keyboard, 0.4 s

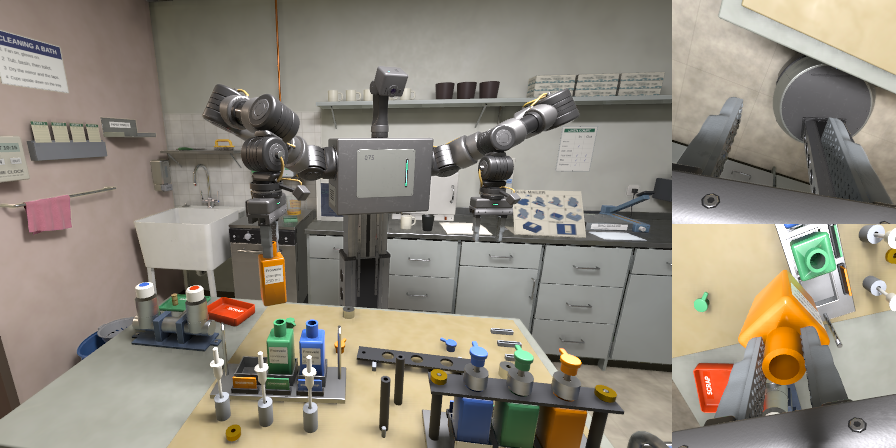R -146 239 697, 1 100 0, -16 0 -99, 26. L 461 291 965, 0 100 0, -100 0 -2, 60. Base. Camera 553, 0 25 97, 100 0 0

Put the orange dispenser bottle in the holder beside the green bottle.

R> a42 f43 s43 e20 x7
